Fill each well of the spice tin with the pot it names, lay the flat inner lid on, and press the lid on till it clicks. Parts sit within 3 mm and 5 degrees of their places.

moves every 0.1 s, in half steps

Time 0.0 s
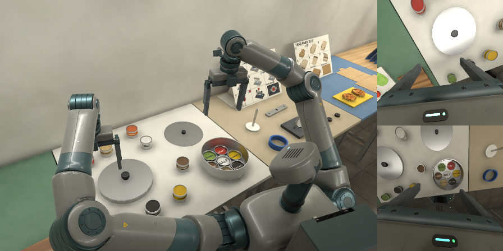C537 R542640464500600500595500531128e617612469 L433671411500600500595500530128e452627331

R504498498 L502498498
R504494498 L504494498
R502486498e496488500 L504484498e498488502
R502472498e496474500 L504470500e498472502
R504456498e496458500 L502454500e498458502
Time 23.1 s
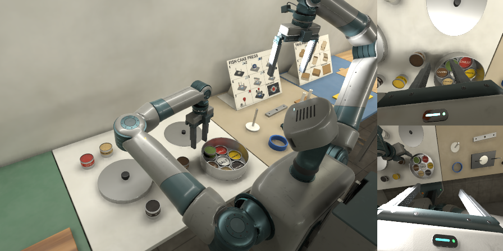C537 R598602476500600500595500531128e671576481 L524694476505600495570500572063e460633417

L366498479500524502500
L366498479502522502500
L364500479502522502500
L364500479502524502500e452510434
L364498481500524502500e461508441
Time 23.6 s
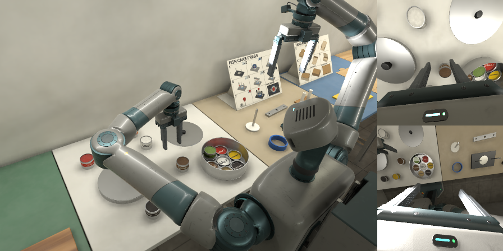C537 R598602476500600500595500531128e671576481 L491694472504600495583499556063e447637401

L364498481502524504500e465504443
L364498481502524504500e470504446
L364498479502524504500
L366498479502524502500
L366498481502524502500
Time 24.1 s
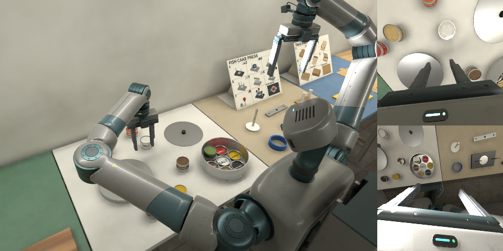C537 R598602476500600500595500531128e671576481 L460694468502600496592500539063e440638388

L366498481502524502500
L366498481502524502500
L366500481502524502500e492500479
L366500481502524504500
L366500483502524504500
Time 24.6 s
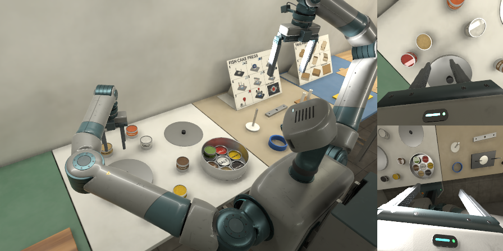C537 R598602476500600500595500531128e671577481 L433695464502600497597499523063e437639382

L368502483502524504500
L374506484504524502500
L392510485504522502500
L417516489502522504500
L453526494502520504500
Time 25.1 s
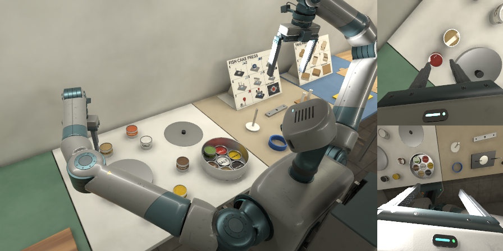C537 R597602475500600500595500531128e671577481 L403696460501600499600499503063e438641384

L480530500502516504500
L496522500
hold
hold
hold
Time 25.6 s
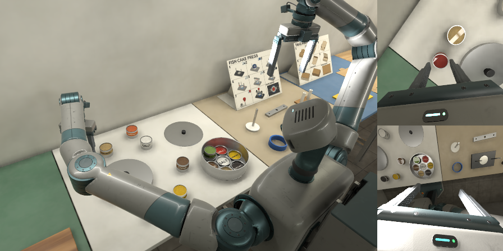C537 R597602475500600500595500531128e671577481 L401701460500600500600500496063e437643383

hold
hold
L504500500
hold
L504498500
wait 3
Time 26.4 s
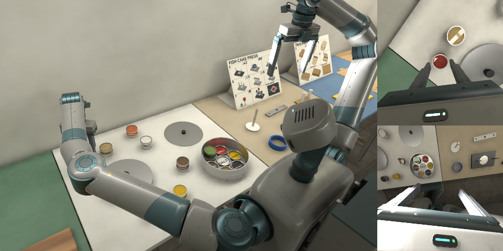C537 R597602475500600500595500531128e671577481 L401701460500600500600500496063e437643384

L502518498500500500511
L504536498e498514506
L502550498
L502544498
L502530496
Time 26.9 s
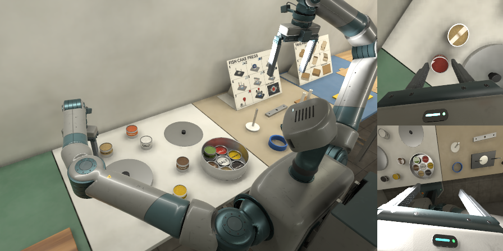C537 R597602476500600500595500531128e671576481 L401709460500600500600500496074e437646383

hold
L502500498
hold
hold
L502498500500500500460
L502498498500500500460
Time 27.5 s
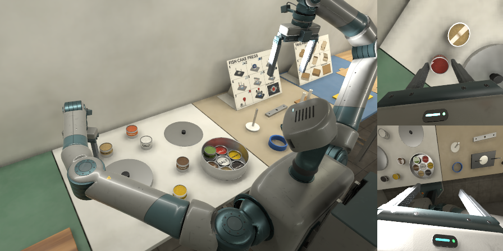C537 R598602475500600500595500531128e671576481 L401710460500600500600500496073e437648383

L502498498500500500460
L502498498500500500490
L502494498500500500490
L502478498500500500490
L508456499
L524430502
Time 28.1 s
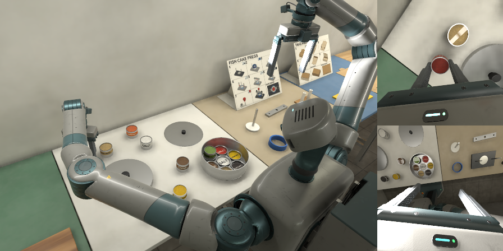C537 R597602476500600500595500531128e671576481 L401707460500600500600500496056e437646383

L547416506
L575416512500502500500e504460502
L600428516e504466502
L618448518e504474504
L628464520e507480507
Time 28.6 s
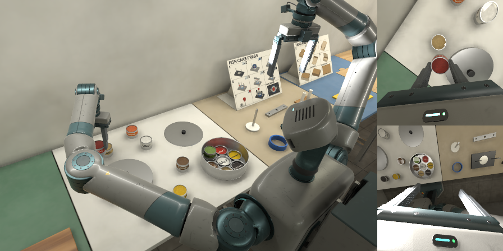C537 R598602475500600500595500531128e671576481 L418691464499600500600501496056e437638381

L632478521500502498500
L634486521
L634494521
L636496523
L636500523500502498500e520496545
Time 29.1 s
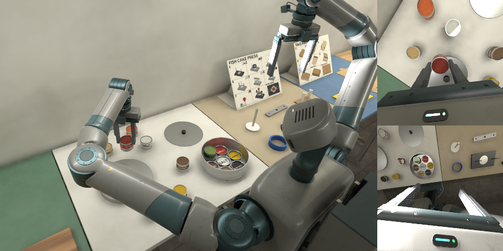C537 R598602475500600500595500531128e671577481 L447688469499600500600501495056e439636385

L636498523e524492550
L634498521e529492556
L634498521500502498500e533494560
L632498521e537494563
L632498521e541492565
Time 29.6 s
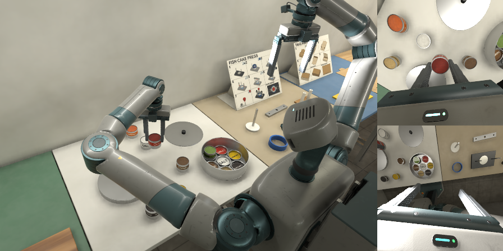C537 R598602476500600500595500531128e671576481 L477688474499600500600501493056e445634397

L634498521
L634498521500502498500
L632498521
L632498521
L632498521500502500500e568488571
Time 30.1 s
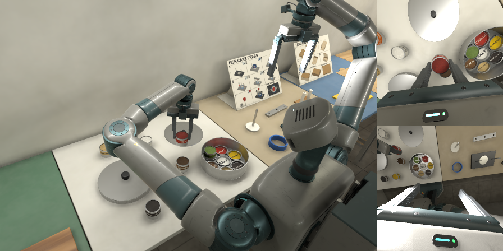C537 R598602476500600500595500531128e671576481 L504688480500600500600500493056e457632413

L632498521
L632498519
L630498519
L626496520502502498500
L620498518
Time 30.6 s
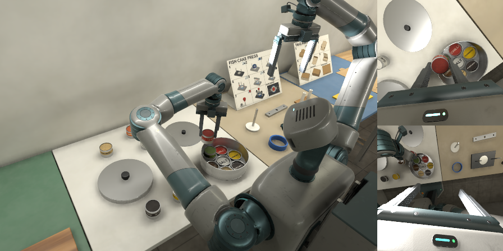C537 R598602476500600500595500531128e671576481 L537688486499600499600501492056e475630429

L597508514
L573524510502502500500e553508534
L545552504e530528524
L524574502e515540517
L510574499
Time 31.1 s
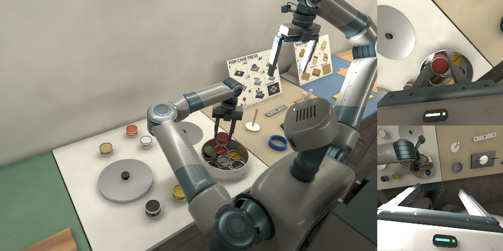C537 R598602476500600500595500531128e671576481 L553697488499600500600501490056e486634436

L504558498
L502532496
hold
hold
hold
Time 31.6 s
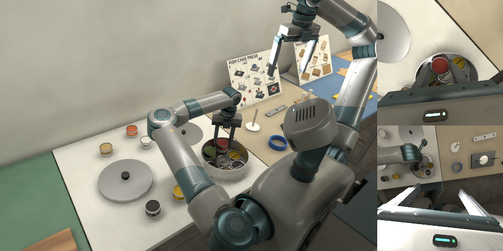C537 R598602476500600500595500531128e671576481 L553705488500600500600500490056e486638437

hold
hold
hold
hold
L498496496
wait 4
L500502498
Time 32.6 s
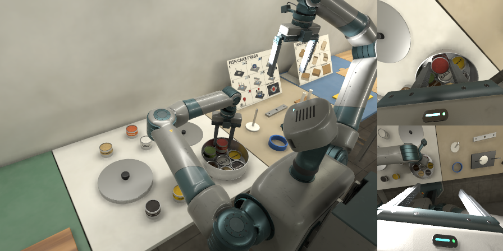C537 R598602476500600500595500531128e671576481 L553705488500600500600500490056e485638437

L500504496
L500508496
L500510496
L500512498
L500512498
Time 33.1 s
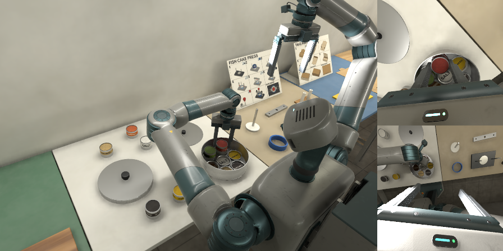C537 R598602476500600500595500531128e671576481 L553707488500600500600500490056e485640437

L500512498
L500508498
hold
hold
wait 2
L500500496500500500514
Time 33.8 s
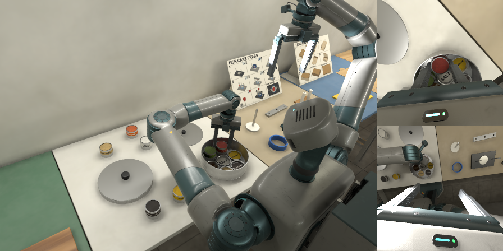C537 R598602476500600500595500531128e671576481 L553709488500600500600500490056e485641437

L500500496500500500507
hold
hold
L500488498
L500470498
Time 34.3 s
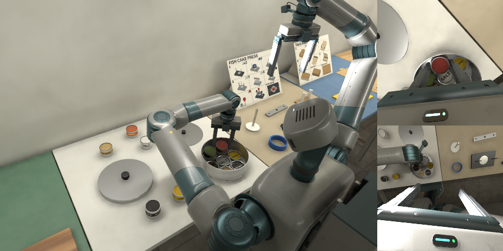C537 R598602476500600500595500531128e671576481 L553708488500600500600500490063e485641437

L496448498
L492426499500498500500
L478428498500496500500
L460446499500494500500
L432470502500494500500
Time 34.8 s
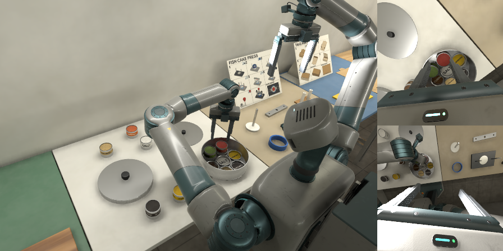C537 R598602476500600500595500531128e671576481 L548695488500600500600500493063e483634435

L406486506500494500500e447494466
L386494507500492500500
L376498506500492500500
L374500504500492500500
L374498506500492500500
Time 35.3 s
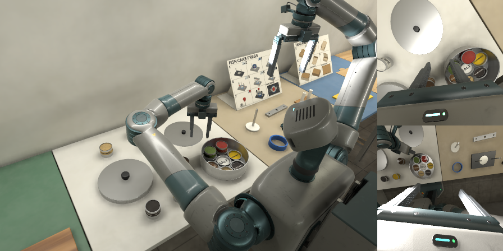C537 R598602476500600500595500531128e671576481 L522694490500600500600500499063e470634426

L374498506500492502500
L374498506500492502500
L374498506500492502500e459504459
L372498506500492500500e463500461
L372498506500494500500
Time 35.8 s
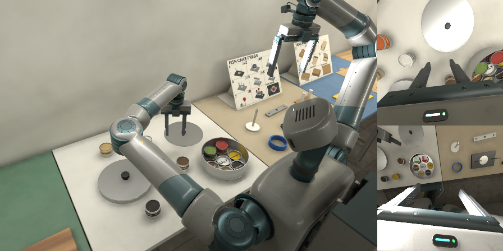C537 R598602476500600500595500531128e671576481 L494694492501600499600499505063e459635416

L374500506502494502500
L376504506502492502500
L378506506500492502500
L392508505500492502500
L412512503500492502500
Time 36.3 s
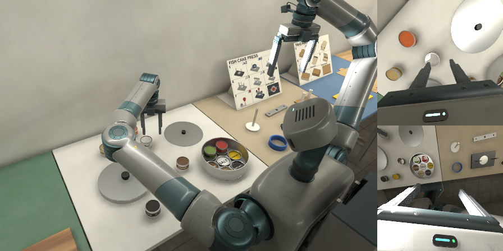C537 R598602476500600500595500531128e671576481 L467696494501600499599500510063e454637411

L440520501
L470528498500494502500
L490528499
hold
hold
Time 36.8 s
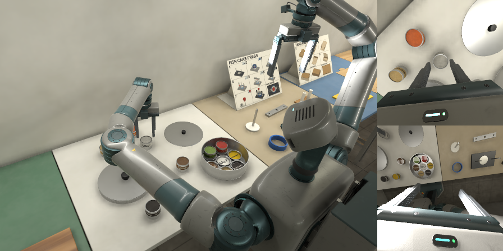C537 R598602476500600500595500531128e671576481 L461701495500600499599500513063e453641410

L502498498502500500500
hold
hold
L502518496500500500511
L502538496e500516504
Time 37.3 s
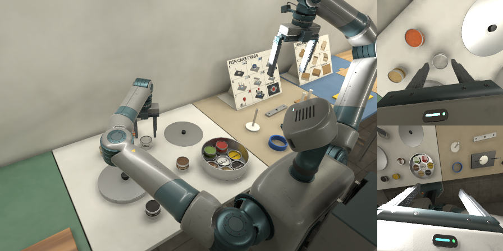C537 R598602476500600500595500531128e671576481 L462703494500600500599500513074e453641410

L502550496
L500544498
L500528498
hold
hold
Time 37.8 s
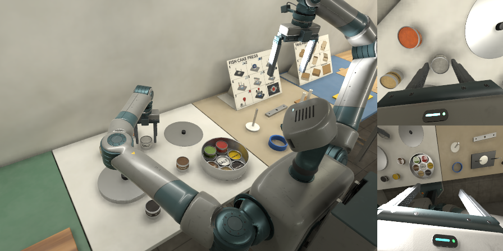C537 R598602476500600500595500531128e671576481 L462710494500600500599500513074e452645410

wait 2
L500498498500500500460
L500498498500500500460
L502498498500500500460
L502498496500500500490
L502496496500500500490
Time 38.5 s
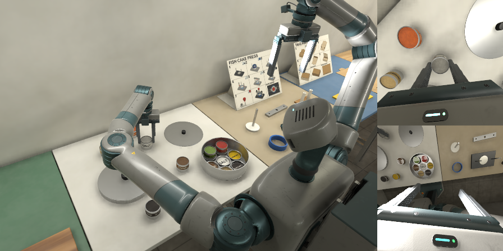C537 R598602476500600500595500531128e671576481 L462710494500600499599500514056e452645410

L502480496500500500490
L506458496
L523432492502498500500
L547420486
L576422478500496500500
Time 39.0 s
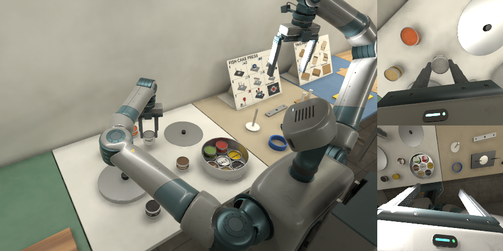C537 R598602476500600500595500531128e671576481 L465701494500600500599500514056e452640409

L598434470e510458503
L616452466498496498500
L623466464
L629480463498496498500
L629488463
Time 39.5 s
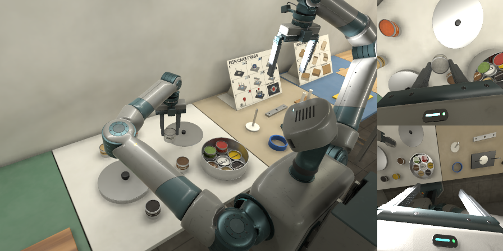C537 R598602476500600500595500531128e671576481 L493690486499600500598501517056e455633411

L631494463500496498500e529488530
L631498461500496498500e531490532
L629498461500496498500e537486535
L631500461500496498500
L629498463
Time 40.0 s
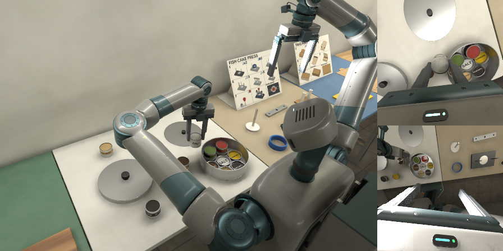C537 R598602476500600500595500531128e671576481 L523690479499600500598501520056e462630418

L629498463500496498500
L627498464
L619500464500496498500
L600506470
L576516476500496500500
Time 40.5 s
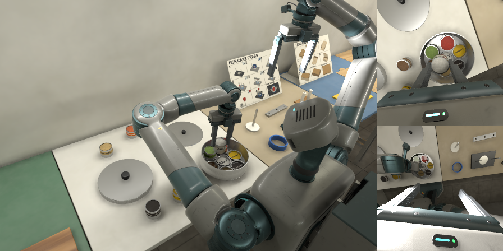C537 R598602476500600500595500531128e671576481 L549691472499600500597501523056e475627428

L549544484
L527568490500498498500e514536519
L511572493500498498500
L504556496
L502532496
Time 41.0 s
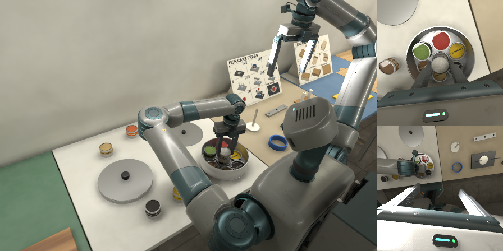C537 R598602476500600500595500531128e671576481 L554704470500600500597500525056e479633432

hold
hold
hold
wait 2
L500500498
L500504498
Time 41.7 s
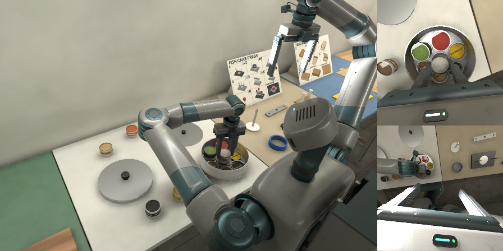C537 R598602476500600500595500531128e671576481 L554705471500600500597500525056e479634432

L500508498
L500510498
L500512498
L500512498
L500512498
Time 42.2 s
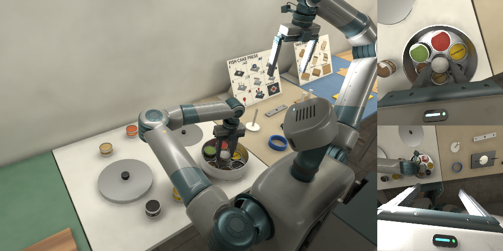C537 R598602476500600500595500531128e671576481 L554708471500600500597500525056e479636433

L500508498
hold
L500500496
hold
hold
L500498498
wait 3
L500498498500500500514
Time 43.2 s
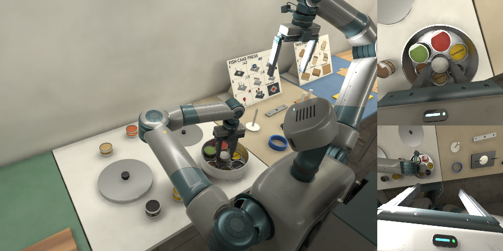C537 R598602476500600500595500531128e671576481 L554708471500600500597500525056e479637433

L500498498500500500507
hold
hold
L500496496
L500484496
L498466496
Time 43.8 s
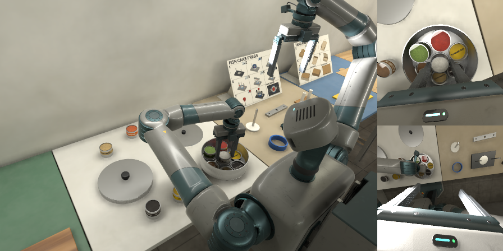C537 R598602476500600500595500531128e671576481 L554707471500600499597500525063e479636433

L494446497500504500500
L487432493500510500500
L469442488500520500500
L446462482500528500500
L418484475500532500500
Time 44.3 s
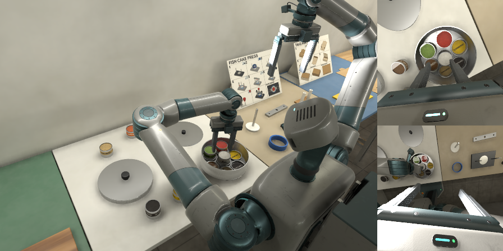C537 R598602476500600500595500531128e671576481 L549696469500600500599500514063e475631429

L395494468500534500500
L383498463500534500500
L379498464500534500500
L381500464500534500500
L383504463500534502500e427516416
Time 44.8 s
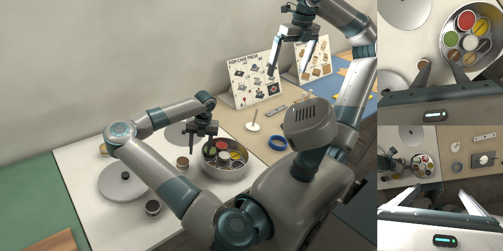C537 R598602476500600500595500531128e671576481 L521696461501600500599499485063e456635412

L395508466500534502500
L414512473500534502500
L442520481498528502500
L467524491498522502500
L488520495
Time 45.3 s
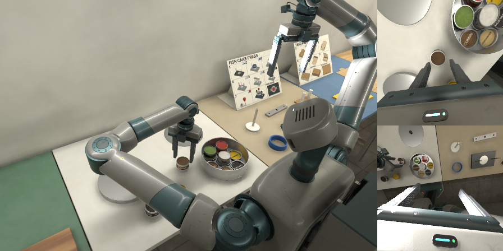C537 R598602476500600500595500531128e671576481 L506700457500600500593500463063e446639399

L498510496500506500500
hold
L500498498
hold
L500500500500500500512
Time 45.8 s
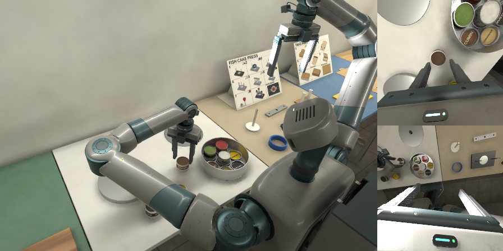C537 R598602476500600500595500531128e671576481 L506701457500600500592500462068e445640399

L500506504
L501514512
L501528514
L501540514
L503542508
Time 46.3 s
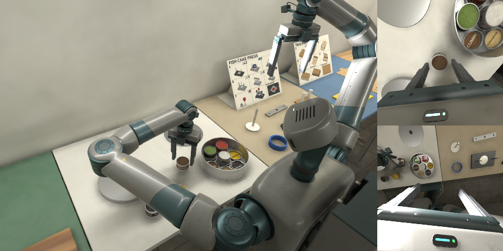C537 R598602476500600500595500531128e671576481 L506707460500600499592500462075e446643401

L500532504
L500518498
hold
hold
hold
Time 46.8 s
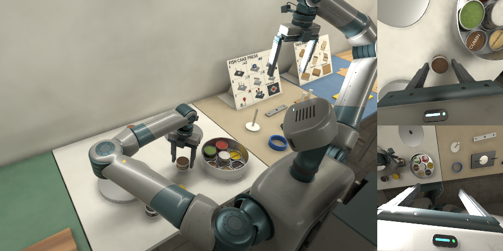C537 R598602476500600500595500531128e671576481 L506710460500600500592500462075e446646401

L500498498500500500460
L500498498500500500460
L500498498500500500460
L502498498502500500490
L500490498502500500490
L500472498500500500490
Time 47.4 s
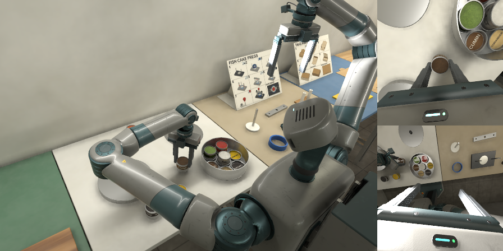C537 R598602476500600500595500531128e671576481 L506710460500600500592500462056e446646401

L502444498500502500500
L510412497500508500500
L526396498500514500500e519434514
L548396498500518500500e530428526
L574418498500518500500e544440543
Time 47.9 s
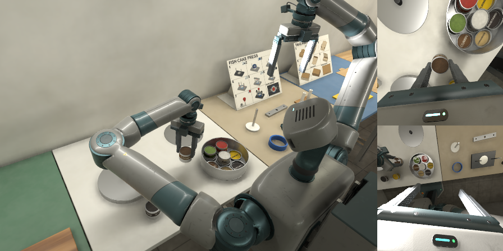C537 R598602476500600500595500531128e671576481 L510692460500600500590500455056e449635403

L600446498500518500500
L614472497500518500500
L614488497500518500500
L598504498500518500500
L572528496500518498500
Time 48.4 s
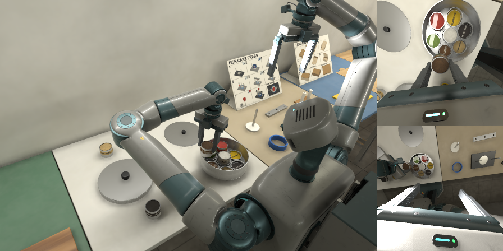C537 R598602476500600500595500531128e671576481 L534686461499600500582501443056e462628417

L544556496500516498500
L520580496500516498500
L508586497500512500500
L504572498
L502548498
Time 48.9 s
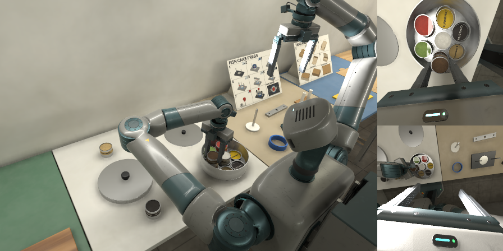C537 R597602476500600500595500531128e671576481 L539701461500600499576500435056e465638422

hold
L500506496
hold
hold
L500498498
L500500498
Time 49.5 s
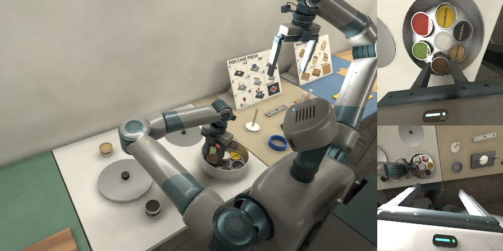C537 R598602476500600500595500531128e671576481 L540705461499600500576500435056e465640422

L500502498
L498506498
L498508498
L500512496
L500512496
